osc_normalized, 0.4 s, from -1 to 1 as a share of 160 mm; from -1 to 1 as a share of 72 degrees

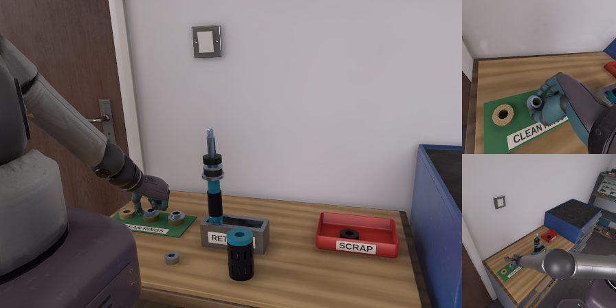R 657 218 47, 24 29 -93, 77 -64 0, 23, tips 15 21 124, 15 73 125, 6 43 74, -10 40 66, -21 39 59. Base. Camera -117 -279 466, 90 31 -30, 31 -95 -5

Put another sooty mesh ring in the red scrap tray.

[-0.026, -0.087, 0.435, 0.000, 0.000, 0.000, 0.27, 0.000, -0.049, 0.006, 0.005, 0.052, 0.001, 0.000, 0.000, 0.000, 0.000, 0.000, 0.000, 0.000, 0.000, 0.000, 0.000, 0.000, 0.000]
